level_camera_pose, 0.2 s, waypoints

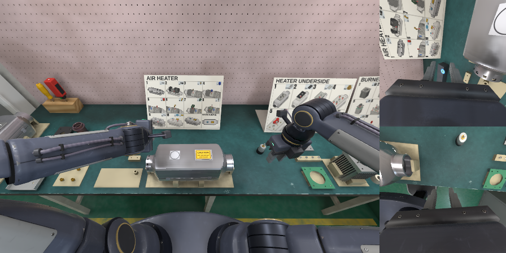R 310 485 270, 0 100 0, 99 0 17, 30. L -161 490 390, -1 73 68, 1 68 -73, 35. Base. Head 0 49. Camera 677, 0 75 66, 100 0 0
R577621318500600500599500517030 L460622347499573568501568427035 B500500500 E500500

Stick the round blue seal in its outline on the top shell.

L451625351499565576501576435035
